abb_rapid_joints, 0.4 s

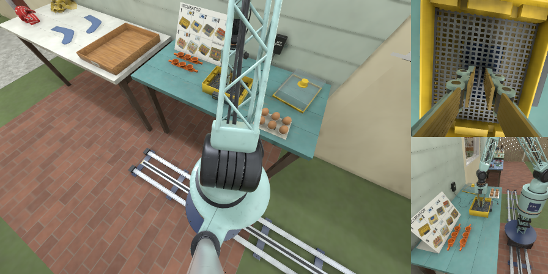R joints 67 40 121 -1 19 -67, 278 -594 54, 0 0 -100, 0 100 0, 20. Torso joints 164. Base. Camera 13 153 736, 24 -43 -87, -87 -50 0
MoveAbsJ [67.2,39.7,121.5,-0.6,18.9,-66.6], vmax, fine, tool0;
g_MoveTo 20.0;
Set_torso [163.7];
Set_base [0.0,0.0,0.0];

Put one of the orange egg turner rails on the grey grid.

MoveAbsJ [66.9,35.4,120.5,-0.5,24.1,-66.3], vmax, fine, tool0;
Set_base [-0.1,0.0,0.0];
